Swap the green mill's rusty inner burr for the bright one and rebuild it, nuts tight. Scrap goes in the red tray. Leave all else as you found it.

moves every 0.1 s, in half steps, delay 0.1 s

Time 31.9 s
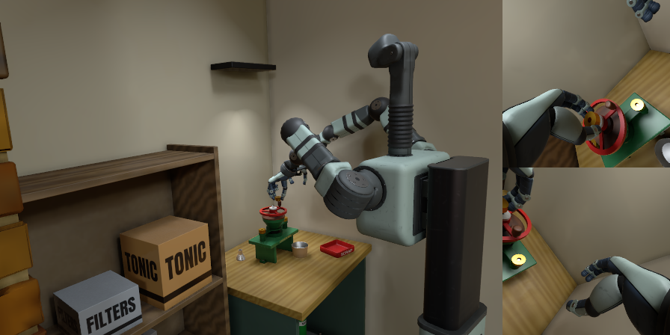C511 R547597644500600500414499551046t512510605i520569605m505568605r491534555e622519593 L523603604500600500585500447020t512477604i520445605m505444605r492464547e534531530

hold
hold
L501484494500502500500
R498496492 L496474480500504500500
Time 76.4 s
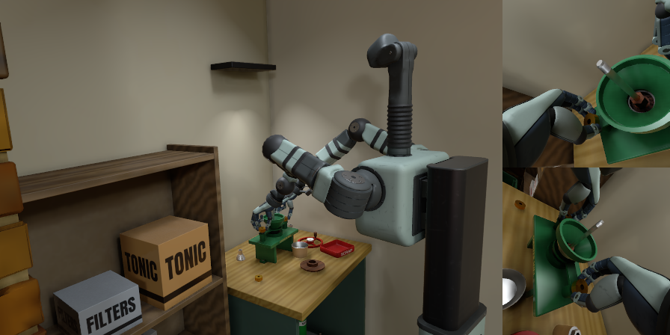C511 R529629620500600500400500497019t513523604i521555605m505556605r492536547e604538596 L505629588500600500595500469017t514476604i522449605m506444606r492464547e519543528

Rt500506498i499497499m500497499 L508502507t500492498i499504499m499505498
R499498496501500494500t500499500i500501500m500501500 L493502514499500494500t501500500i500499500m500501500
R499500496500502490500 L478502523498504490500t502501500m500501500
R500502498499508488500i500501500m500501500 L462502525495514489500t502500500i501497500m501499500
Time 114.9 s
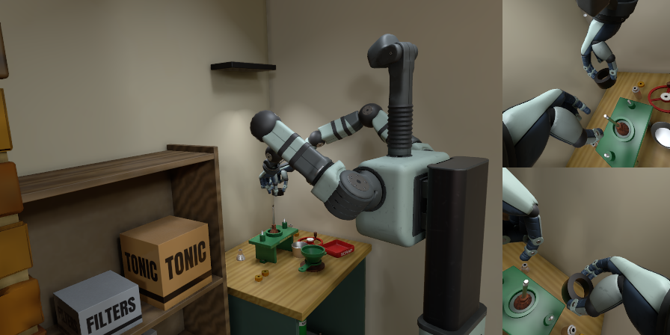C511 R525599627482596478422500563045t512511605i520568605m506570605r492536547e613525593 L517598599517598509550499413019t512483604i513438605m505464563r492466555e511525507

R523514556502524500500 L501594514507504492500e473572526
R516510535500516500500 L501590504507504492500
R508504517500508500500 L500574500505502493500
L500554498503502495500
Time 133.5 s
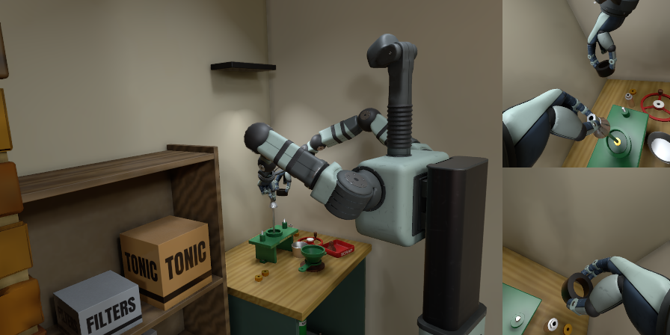C511 R529604641479596482435500576045t513512604i521569606m506570605r492537547e613529596 L516603604527596512541500409003t516471604i514448605m506462552r492464547e507532508

hold
L502500498
L502504498t501476489
L502522498
L502544498
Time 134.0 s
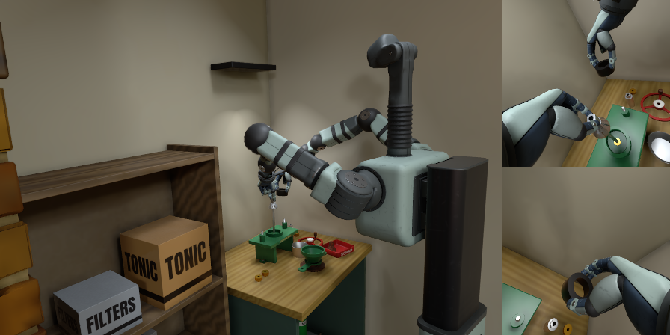C511 R529603641479596482435500576045t513512604i521569606m506570605r492537547e613529596 L516604604526596512541500409003t515471604i514448605m506462552r492464547e506532509

L502562498e487544517
L500572500
L500574500
L500572500
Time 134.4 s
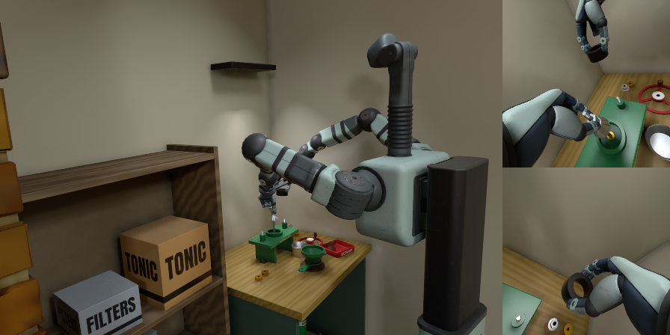C511 R529603641479596482435500576045t513512604i521569606m506570605r492537547e613529596 L516619603527596512541500409003t515471604i514449605m506462552r492464547e504540511

L500558500
L500542500
L500526500
L500518500
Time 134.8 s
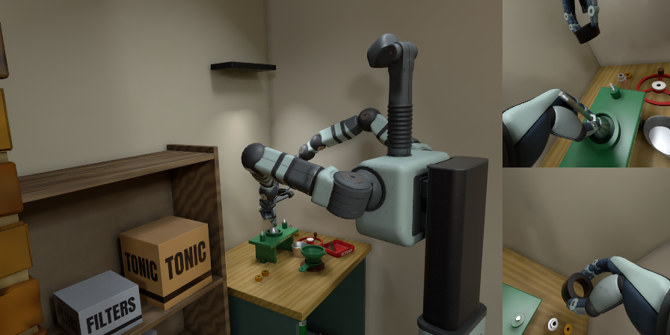C511 R529603641479596482435500576045t513512604i521569606m506570605r492537547e613529596 L516631604526596512541500409003t515472604i514449605m506462552r492464547e503547514

hold
hold
hold
Lt501480492i503517492
Lt500493498i501506498
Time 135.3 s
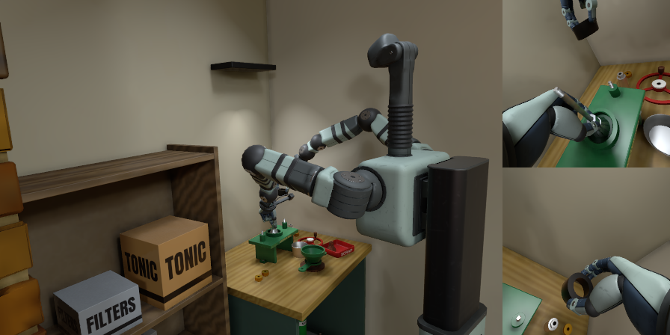C511 R530603641479596482435500576045t513512604i521569606m506570605r492537547e613529596 L516632604526596512541500409003t515472604i514450605m506462552r492464547e503549515

Lt500501500i499500500
R502496498 Li498499500
R499494488500498500500 Li499499500
R494488475500492500500 L502498498t500499500i499498500
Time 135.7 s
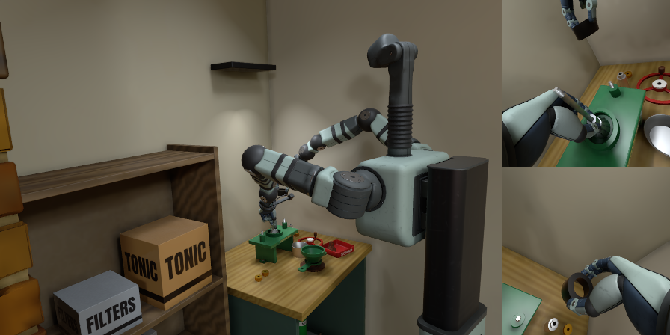C511 R529603641479596482435500576045t513512604i521569606m506570605r492537547e613529596 L516632604527596512541500409007t514475605i514449605m506462552r492464547e503549515

R485480452500482500500 L501488496t500501499i499497500
R477476433500476500500 L499476494t500507499i499493500m500501503r500501502
R474474420500472500500 L487468476497496505500t499510499i499491500m500501505r500501504
R473474414500470502500 L474468457494492511500t499508500m500500506r500501504
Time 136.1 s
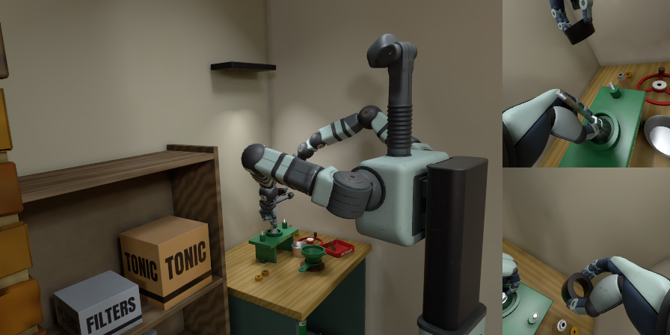C511 R526601632481596479427500568045t513512604i521569606m506570605r492537547e612526594 L516630604526596512541500409010t514477604i513445605m506463553r492464547e503547514

R470480410500468502500 L464472440491490516500t499503500m500500505r500501505
R470488410500468500500 L456478430489488517500m500500505r500501504
R475510422500470500500 L451482427489488517500r500501504e487474458
R480530437500474500500 L453486426489490517500m500500503
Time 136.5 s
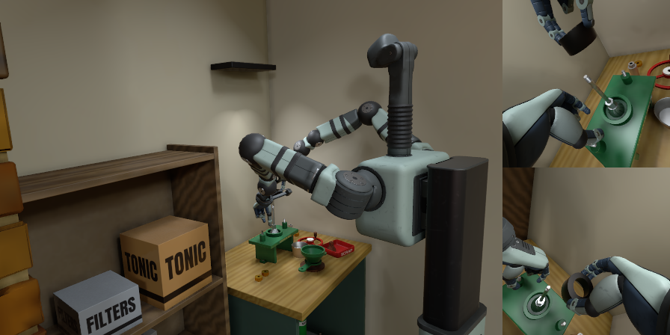C511 R520597613486596476413500549045t513512604i521569606m506570605r492537547e610522590 L508625592515598508548500412020t513484604i513438605m506463560r492465553e502538507

R488548464500484500500t501521495i498486498 L456488432491490516500
R497554488 L460490439493490516500
R504560499 L474494455494492511500
R504560501498500500500 L486496472495496507500
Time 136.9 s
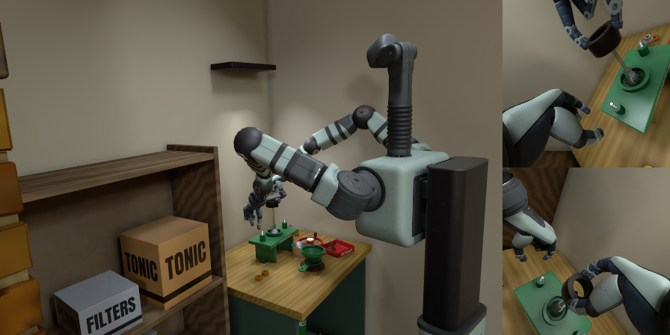C511 R516606604490596475407500537045t513512604i520569605m506570605r492537547e606527590 L497622577503600502554500416020t513483604i513438605m506463562r492466555e500533498

R504558499 L493496487497498503500
R502552500
R502540498
R502526498e494526511
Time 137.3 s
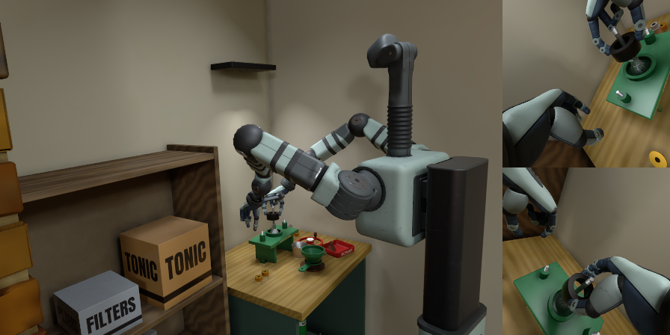C511 R517620604490596474407500537045t512512604i520569605m506570605r492537547e602534593 L495622573500600500556500417020t513483604i513438605m506463562r492466555e500532496

R504512499
hold
hold
hold
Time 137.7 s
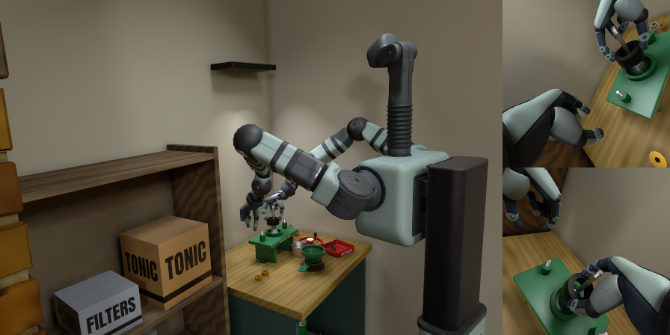C511 R516624604490596474407500537045t512512604i520569605m506570605r492537547e602537595 L495622573500600500556500417020t513483604i513438605m506463562r492466555e500532496

hold
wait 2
R504496501
hold
hold
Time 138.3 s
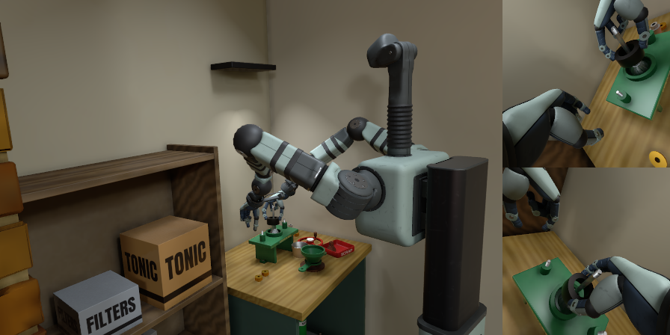C511 R517623605490596474407500538045t512512604i520569605m506570605r492537547e602537595 L495622573500600500556500417020t513483604i513438605m506463562r492466555e500532496

hold
Lt500500501i500499501
Lt499506502i501492502m499499510
Rt503521496 Lt499516501i503482501m498490527
Lt500523500i505480500m499467540
Lt500521497i505481497m500450532
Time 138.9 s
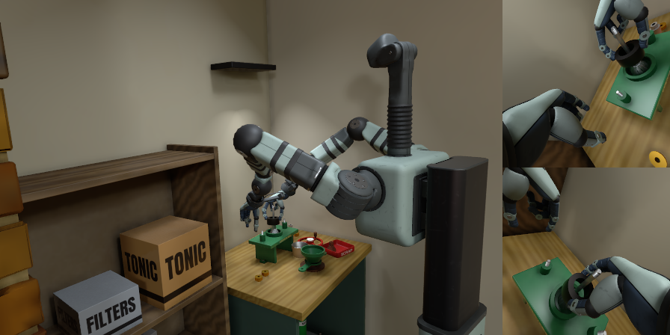C511 R517624605490596474407500537045t512512604i520569605m506570605r492537547e602537595 L495622573500600500556500417037t512493606i514426607m504460580r492466555e500532496

Li505489498m501460516
Lt500507499m502475503
Lm501490500
hold
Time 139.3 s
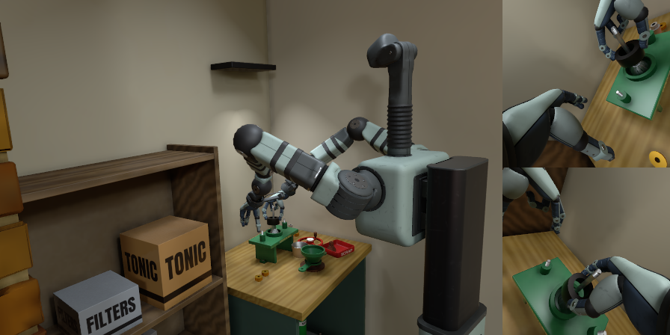C511 R517624605490596474407500537045t513512604i520569605m506570605r492537547e602537595 L495622573500600500556500417081t512510603i520412605m505414606r492466555e500532496

hold
Lt500494502i500504501m500504500
Li500505501
Lt500495501
Lt500497501i500501500m500499500
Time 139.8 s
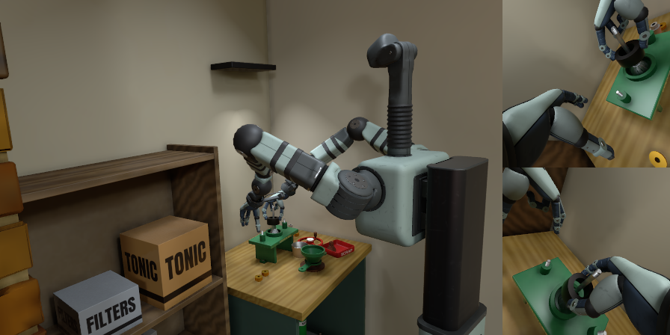C511 R517624605490596474407500537045t513512604i520569605m506570605r492537547e602537595 L495622573500600500556500417080t513507604i520415605m505414606r492466555e500532496

Lt500491501i500503501m500503500r500500499
Lt500500499i500501500m500502500r500501500
Lt500494501i500503501m500504500r500500499
Lt500504499i500499499m500500499r500500501
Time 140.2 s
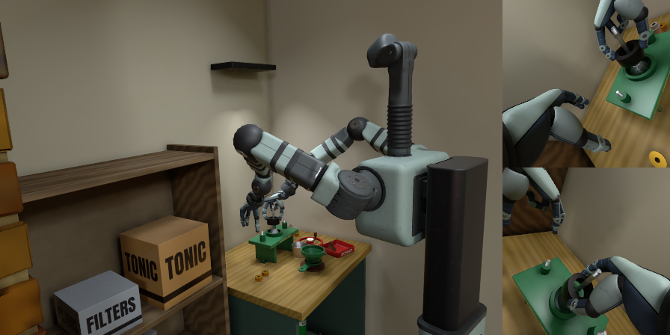C511 R517624605490596474407500537045t513512604i520569605m506570605r492537547e602537595 L495622573500600500556500417071t513501605i520418606m505417606r492466555e500532496

hold
Lt500504499m500499500
hold
R503498497
R505502495
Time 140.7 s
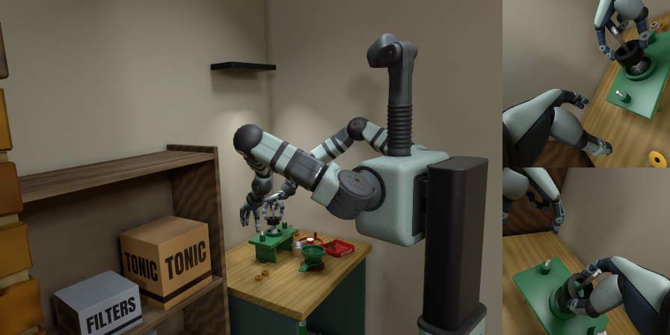C511 R517624605490596474407500537045t513512604i520569605m506570605r492537547e602537595 L495622573500600500556500417075t513504605i520417605m505416605r492466556e500532496

R505508495
R503514497
R503520497
R502526498
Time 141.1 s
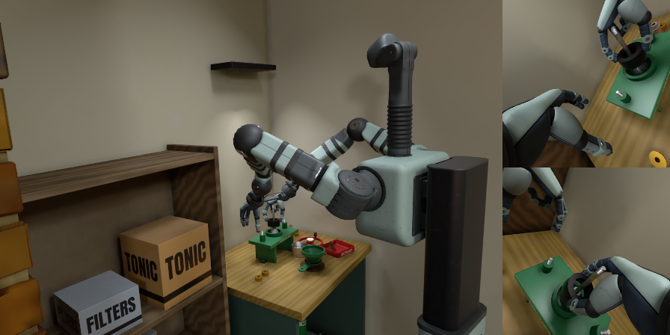C511 R517626604490596474407500538045t513512604i520569605m506570605r492537547e602538595 L495622573500600500556500417075t513504604i520417605m505417605r492466556e500532496

R502528498
R502526500
R503524497
R503518497
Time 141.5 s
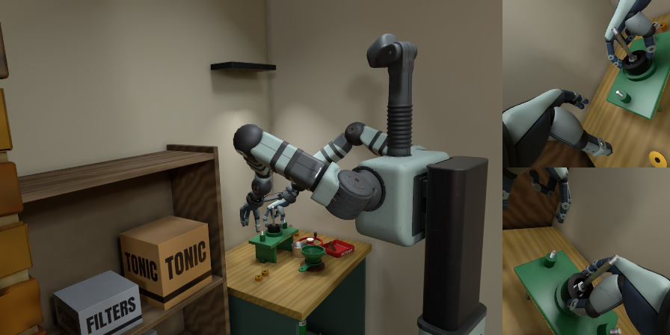C511 R517632604490596474407500537045t513512604i520569605m506570605r492537547e600542596 L495622573500600500556500417075t513504604i520417605m505417605r492466556e500532496

R503514495
R502504498
hold
hold
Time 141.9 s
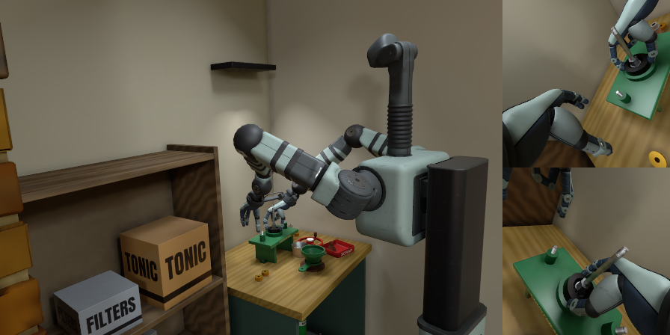C511 R517634604489596474407499538045t513512604i520569605m505570605r492537547e600544596 L495622573500600500556500417075t513504604i520417605m505417605r492466556e500532496

Rt501517497i499490499m500495499 L511506495500498500500t500498500i500503500m500501500
Rt500506500i500497500m500498500 L525514491500496500500t500495500i500506500m500505500
Rt500499500i500501500m500501500 L543524482500492502500t500491500i500509500m500508500
R503500497 L560534475500490502500t500490500i500510500m500511500
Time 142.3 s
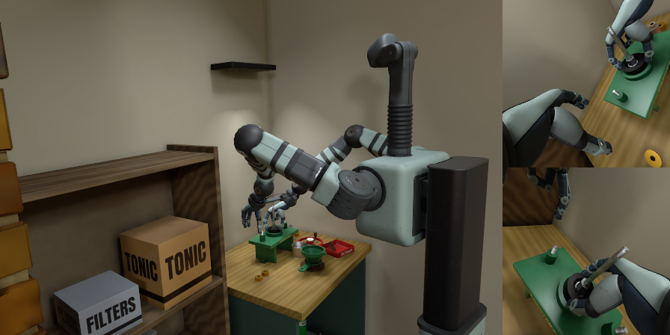C511 R517635604489596474407499538045t513511604i520569605m505569604r492537547e600544596 L497623572500600500557500418071t513502605i520420605m505418605r492466556e500532497

Ri500501500m500502501 L571542470500488500500t500489500i500511500m500511500
Rt501500500i500501500m500502501 L575544469500486500500t500489500i500511500m500511500e522520555
R502490498t500498500i500503500m500504501 L575544469500486500500t500496500i500505500m500505500
R502476498t500492500i500507500m500509501r500499502 L577546467500486500500t500497500i500504500m500505500
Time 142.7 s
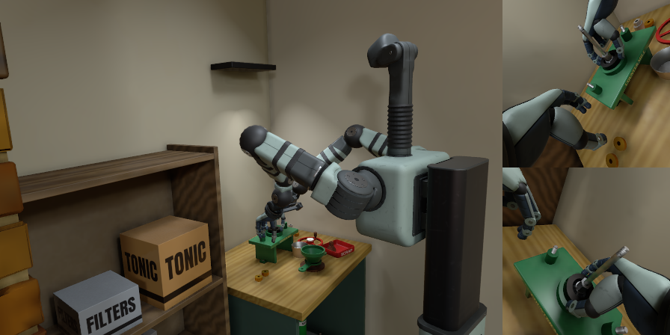C511 R517635604489596474407500538049t513509604i520570606m505570604r492537547e600544596 L511632567500600500565500424046t513490605i520433605m505431605r492466556e504534507

R503450497504502499500t499492500i500508500m500509500r500498505 L577546467500486500500t500501500i500500501m500501500
R505430497505504497500i500505500m500505500r500498506 L575544469500486502500t500495499i500503500m500503499r500500499
R509410496505504497500t500498500i500501500m500501500r500498506 L573542470502486502500t500499500i500501500m500502500r500501500
R515402493507506496500m500498500r500499504 L565540471502488500500t500499500i500502500m500501500r500501500
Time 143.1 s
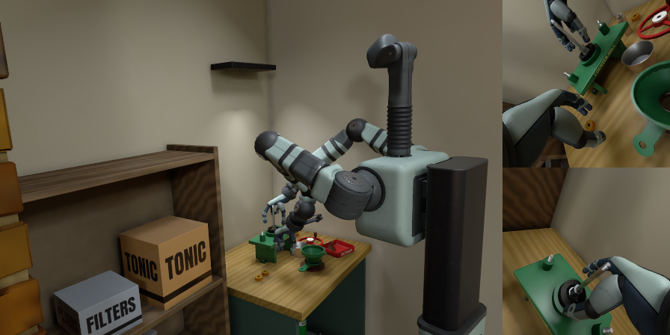C511 R517625604490597476408500539064t513502604i520578606m505579605r492535551e601536594 L528643560500600500572500431040t513487605i520435606m505435605r492466556e516540524

R525402491507506496500 L549530479500490500500t500492499i500504499m500505499r500500499e564520548
R538414486507506494500 L530516485500492500500t500499500i500499500m500501500r500499500e547508529
R561444479507506496500r500500501 L513506493i500499500e521504512
R578482471507506496500 Lr500500501e502502502
